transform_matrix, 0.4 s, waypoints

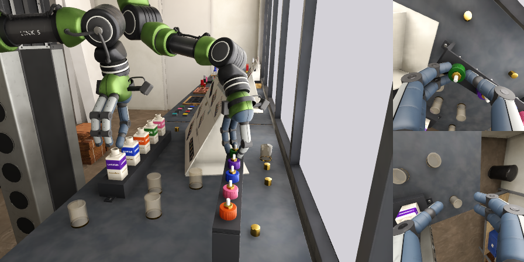R 267 -215 181, 1 -43 -90, 0 -90 43, 52, tips 0 -35 145, 12 34 146, -12 34 146. L 526 -79 115, -4 6 -100, 50 -86 -7, 20, tips 0 18 144, 12 -19 146, -12 -18 146. Base. Camera 550 -711 377, -18 93 -32, 98 18 -2
right matrix: 1.000 0.001 0.012 0.267 0.006 -0.903 -0.429 -0.215 0.010 0.429 -0.903 0.181; gripper: 0.052; thumb: 0.000 -0.035 0.145; index: 0.012 0.034 0.146; middle: -0.012 0.034 0.146
left matrix: 0.863 0.503 -0.039 0.526 0.505 -0.861 0.058 -0.079 -0.005 -0.070 -0.998 0.115; gripper: 0.020; thumb: 0.000 0.018 0.144; index: 0.012 -0.019 0.146; middle: -0.012 -0.018 0.146
base: 0.000 0.000 0.000

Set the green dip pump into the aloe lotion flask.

right matrix: 1.000 0.000 0.011 0.267 0.005 -0.908 -0.419 -0.215 0.010 0.419 -0.908 0.181; thumb: 0.000 -0.034 0.145
left matrix: 0.867 0.496 -0.039 0.526 0.497 -0.866 0.058 -0.079 -0.005 -0.069 -0.998 0.161; gripper: 0.005; thumb: 0.000 0.007 0.140; index: 0.012 -0.011 0.143; middle: -0.012 -0.010 0.143
base: -0.001 -0.001 0.000
